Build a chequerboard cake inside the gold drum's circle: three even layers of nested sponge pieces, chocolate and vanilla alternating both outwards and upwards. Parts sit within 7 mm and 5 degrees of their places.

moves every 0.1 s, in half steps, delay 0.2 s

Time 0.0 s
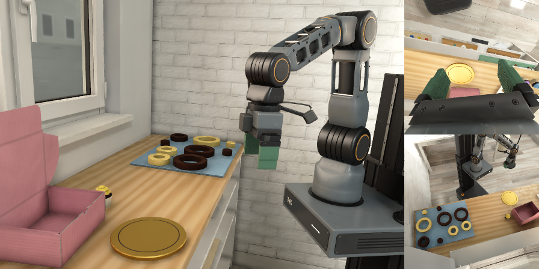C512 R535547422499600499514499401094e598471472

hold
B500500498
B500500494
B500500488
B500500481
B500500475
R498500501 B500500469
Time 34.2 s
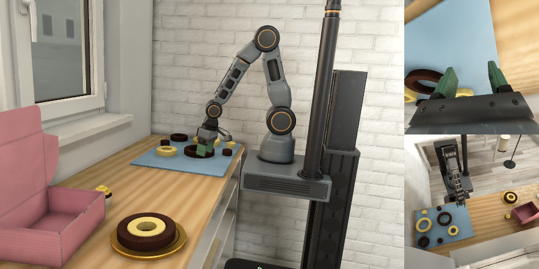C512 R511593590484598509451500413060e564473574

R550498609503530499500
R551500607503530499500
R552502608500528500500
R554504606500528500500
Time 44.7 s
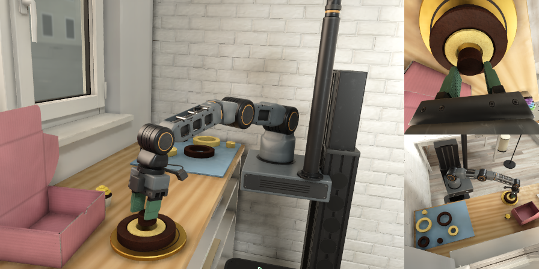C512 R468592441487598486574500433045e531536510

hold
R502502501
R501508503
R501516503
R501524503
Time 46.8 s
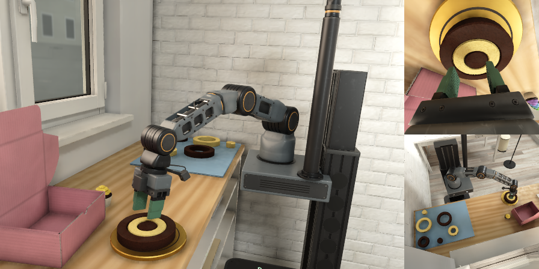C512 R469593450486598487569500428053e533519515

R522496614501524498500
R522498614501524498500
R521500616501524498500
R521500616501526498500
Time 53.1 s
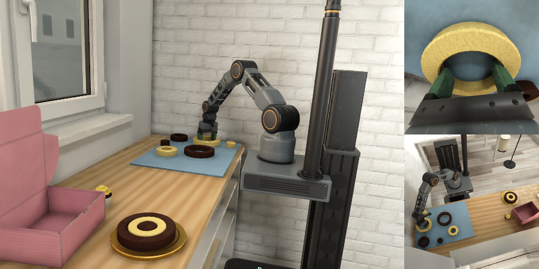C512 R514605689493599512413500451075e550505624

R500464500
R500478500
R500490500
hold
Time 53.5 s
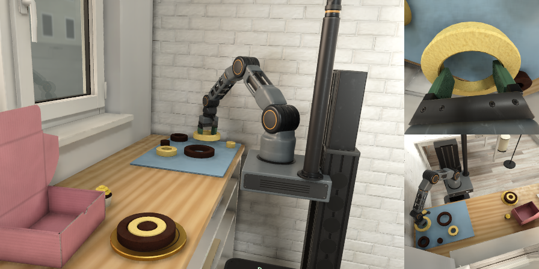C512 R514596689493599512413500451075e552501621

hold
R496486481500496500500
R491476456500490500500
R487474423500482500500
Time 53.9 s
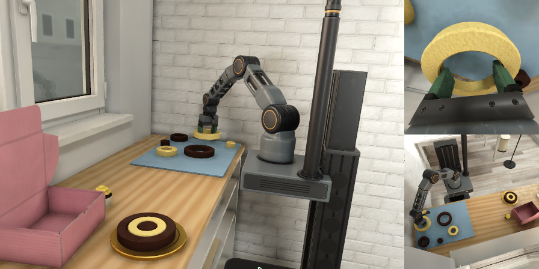C512 R514596689493599512413500451075e552500620

R484482402500478500500
R483488389499476502500
R481492386499476502500
R481496386498476499500
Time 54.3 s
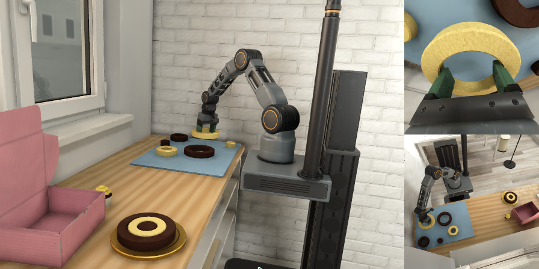C512 R511591672492599512420500440075e553489609

R481498386498474499500
R480498387500474500500
R480498387500474500500
R481500386498476499500
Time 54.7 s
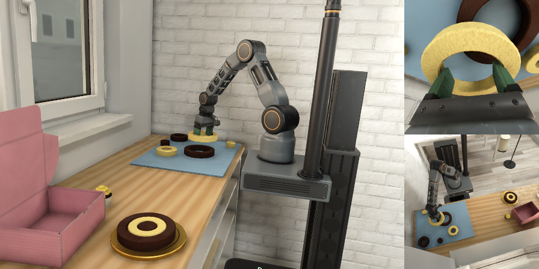C512 R506591648490599510432500427075e553482597

R483500387498476499500
R481500388499474502500
R480498387499474502500
R480498387500476500500
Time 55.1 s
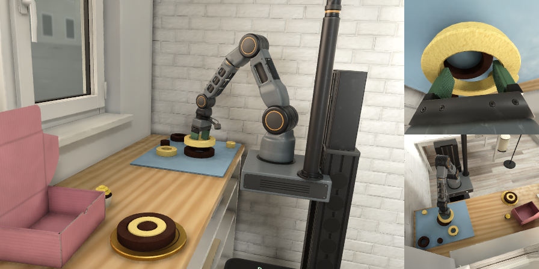C512 R502591624489599508446501416075e554478586

R481500386498476499500
R479500384498474499500
R478500386499474502500
R480498387499474502500
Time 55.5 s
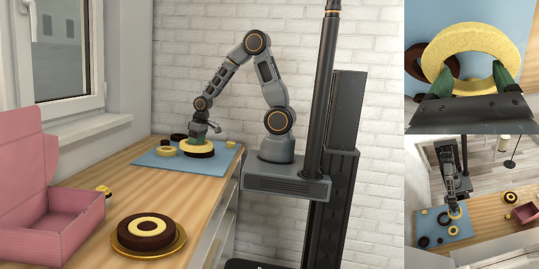C512 R498591600487599506463500407075e554476577

R480500387498474499500
R478500386498476499500
R478500386498476499500
R481500386500474500500
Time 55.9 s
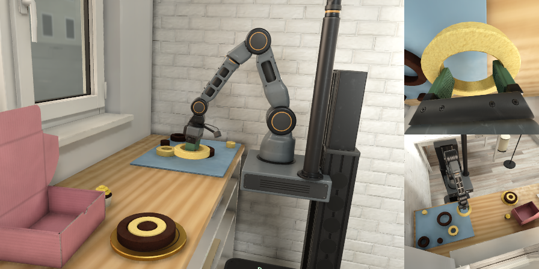C512 R493591577486599503481501402075e553476569

R478500386499474502500
R478500386497474501500
R478500386498474499500
R479500384500476500500
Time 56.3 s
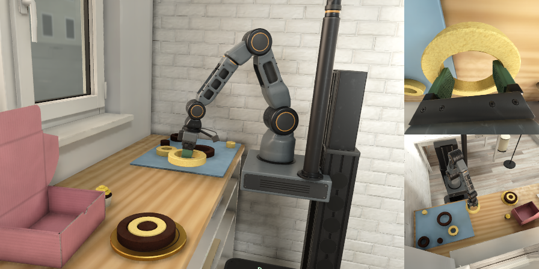C512 R489591553486599501499501400075e550478561

R478500383500476500500
R478500386497474501500
R478500386497474501500
R478500383500474500500
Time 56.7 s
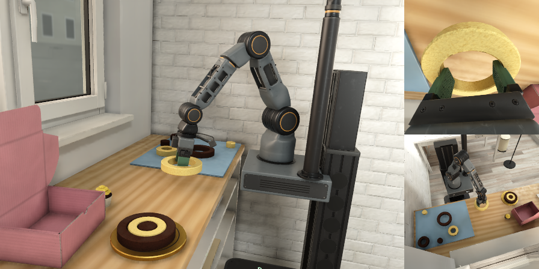C512 R485591529486599498517501401075e546482551

R478500383500476500500
R478500383498476499500
R479500384497474501500
R479500384499474502500
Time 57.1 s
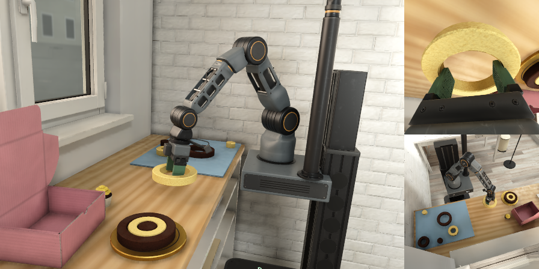C512 R480591505487599496535501406075e541488540

R479500384500474500500
R478500386500476500500
R478502386497476501500
R481504386497476501500
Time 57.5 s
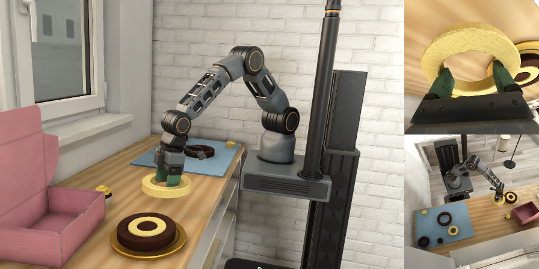C512 R476591481488599494552501414075e537499528

R480506387500474500500
R480508394500476500500
R480512404499480502500
R486518425497484501500
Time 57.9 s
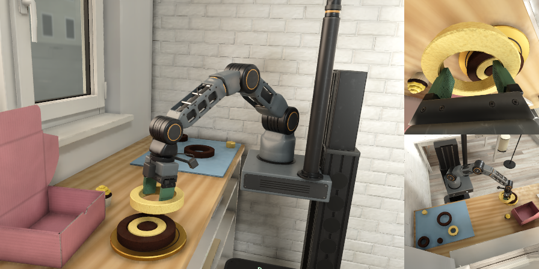C512 R472591457490599492566501425075e533517516

R490524447497488501500
R495518472
R498508489500498500500
hold
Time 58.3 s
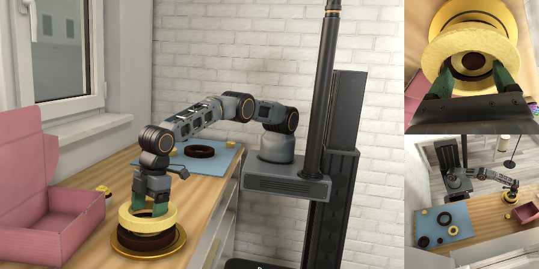C512 R469595443491599490574500432075e531536510

hold
hold
R501502503
R499508504
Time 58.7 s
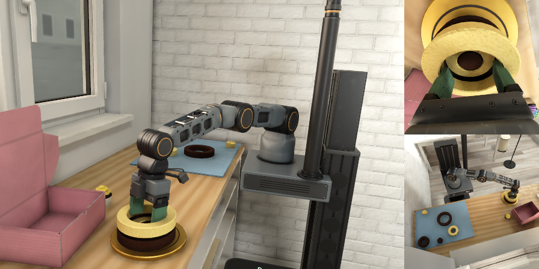C512 R469596442491599490574500433075e531538510

R499512504
R499510502
hold
hold
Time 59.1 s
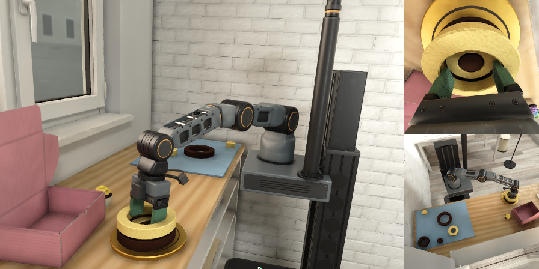C512 R469598443491599490574500433075e531538510

R502500501500500500490
hold
hold
hold
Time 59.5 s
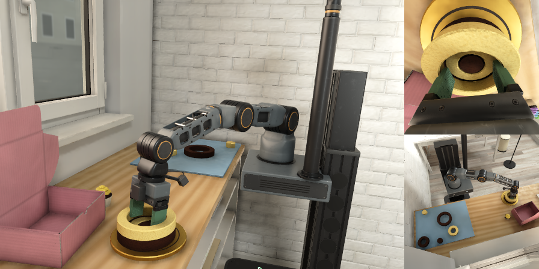C512 R469598443491599490574500433075e531538510

hold
hold
hold
hold
hold
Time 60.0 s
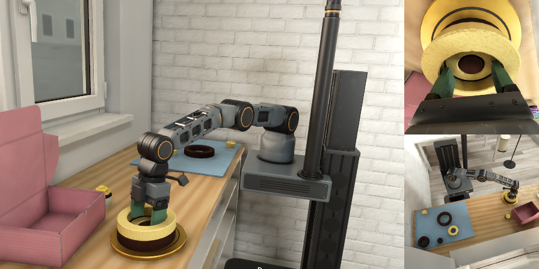C512 R469598443491599490574500433065e531538510

hold
R500476500
R499454504
R499452526499504502500
R500464553499510502500
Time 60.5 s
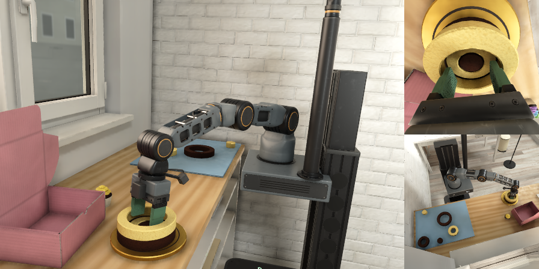C512 R469595443491599490574500433065e531537510

R501474580500516500500
R501484602502520501460
R501492616502522501460
R503496620502522501460
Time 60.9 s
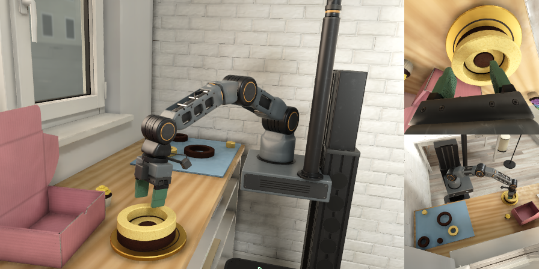C512 R469588456489599490568500427065e532518516

R503500620502522501500
R501504619502522501460
R501502619500522500460
R502502618500522500468
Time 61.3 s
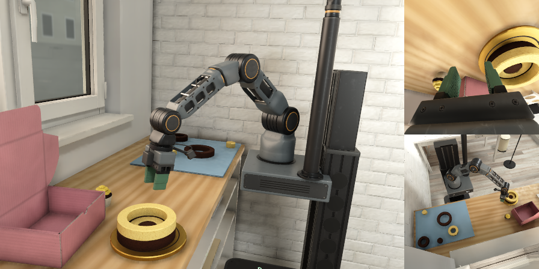C512 R470588484486599493554502416039e536497532

R502502618502524501500
R501502616502524501500
R500502618502522501500
R500502618501522503500
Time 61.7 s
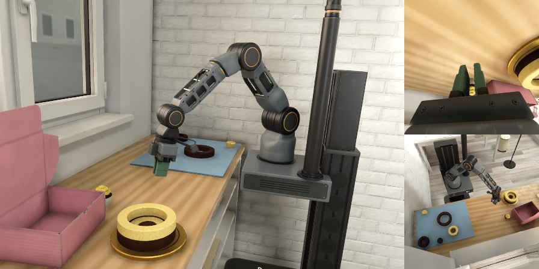C512 R470588505484599495540502409008e537491540

R501502616501522503500
R501502616502522501500
R501502616502522501500
R501502616502522501500
